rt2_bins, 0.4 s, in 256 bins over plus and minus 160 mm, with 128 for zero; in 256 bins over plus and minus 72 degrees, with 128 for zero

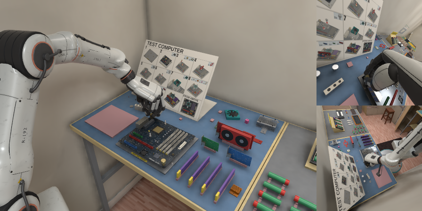R 648 259 54, 1 2 -100, 70 -71 -1, 5, tips 20 52 176, 34 78 177, 8 79 177, -14 60 79, -31 59 72. Base. Camera 165 -453 667, 49 67 -56, 79 -61 -4

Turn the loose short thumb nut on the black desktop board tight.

0 128 129 127 128 128 96 255 128 128 128 128 128 128 128 128 128 128 128 128 128 128 128 128 128 128
